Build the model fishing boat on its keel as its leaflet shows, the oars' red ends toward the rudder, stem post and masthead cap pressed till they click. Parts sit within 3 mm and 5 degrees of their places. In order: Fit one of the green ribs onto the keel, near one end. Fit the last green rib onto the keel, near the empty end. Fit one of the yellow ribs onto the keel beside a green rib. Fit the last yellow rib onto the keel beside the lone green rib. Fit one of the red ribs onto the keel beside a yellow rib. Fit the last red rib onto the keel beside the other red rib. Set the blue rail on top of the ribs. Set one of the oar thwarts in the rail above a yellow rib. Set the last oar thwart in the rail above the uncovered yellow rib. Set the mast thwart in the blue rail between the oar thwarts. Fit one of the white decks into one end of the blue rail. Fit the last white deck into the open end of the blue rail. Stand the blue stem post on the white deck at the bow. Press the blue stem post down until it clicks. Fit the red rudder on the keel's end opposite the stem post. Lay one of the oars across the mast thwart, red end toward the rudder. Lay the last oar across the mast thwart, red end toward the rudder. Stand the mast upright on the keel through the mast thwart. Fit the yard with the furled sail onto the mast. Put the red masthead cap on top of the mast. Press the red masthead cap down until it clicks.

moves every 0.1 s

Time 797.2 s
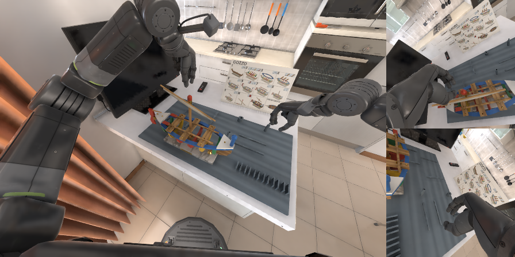C547 R585589343499600500474500597024t515528624i523566625m506567626r490540566l478539559e633544254 L494549359501600501466502406020t515470625i524434626m506436625r490459562l478460556e419542319 E503547

L478491519500526500500m500488500
L475490523500530500500r500500502l500500502
L475490524500532500500i500498500
L476489524500533500500m500499500
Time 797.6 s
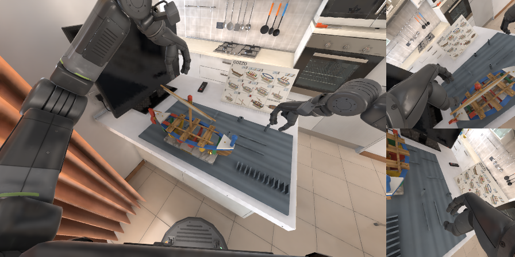C547 R585589344499600500474500597024t515528624i523566625m506567626r490540566l478539559e634544254 L485545369501600500432500427044t515483624i524424626m506424626r490459565l478460559e415543318 E503547

L476489524501534500500r500501501l501501501
L476489523501533500500
L477491522501530500500
L480492519501526501500
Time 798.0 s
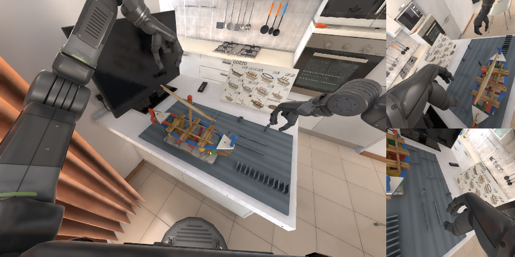C547 R585589343499600500474500597024t515528624i523566625m506567626r490540566l478539559e633544253 L476542379501600500407501464044t514483624i524423626m506423626r490460566l479461560e421538319 E503547

L485494513501519501500
L490495507500512500500
hold
hold
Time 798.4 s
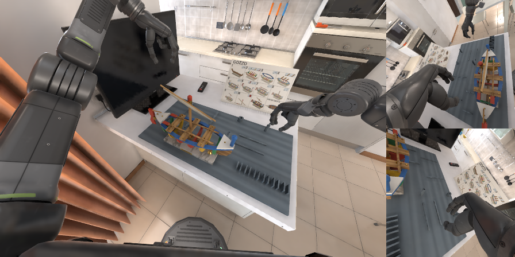C547 R585589343499600500474500597024t515528624i523566625m506567626r490540566l478539559e633544253 L472540383501600499401500483044t514483624i524423626m506423626r490460566l479461560e428531320 E503547

L497500499501500501500
hold
hold
hold
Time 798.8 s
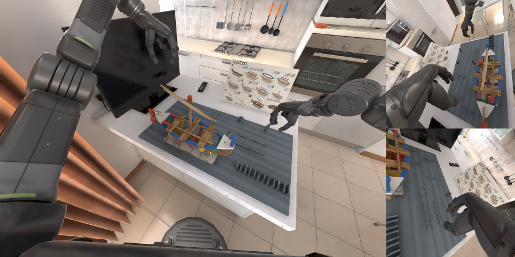C547 R585589343499600500474500597024t515528624i523566625m506567626r490540566l478539559e633544253 L472540383500600500401500483044t514483624i524423626m506423626r490460566l479461560e428531320 E503547

hold
hold
L499499498
hold
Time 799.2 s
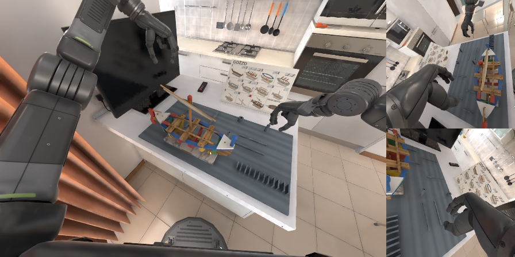C547 R585589343499600500474500597024t515528624i523566625m506567626r490540566l478539559e633544253 L472540383500600500401500483044t514483624i524423626m506423626r490460566l479461560e428531320 E503547

L499499498
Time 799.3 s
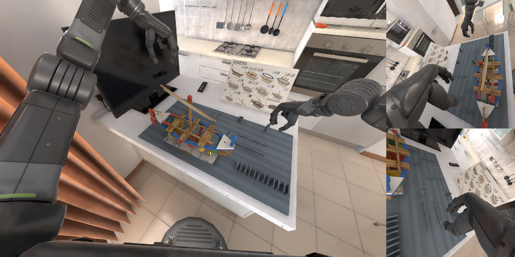C547 R585589343499600500474500597024t515528624i523566625m506567626r490540566l478539559e633544253 L472540383500600500401500483044t514483624i524423626m506423626r490460566l479461560e428531320 E503547

hold
L499499498
hold
hold
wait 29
done
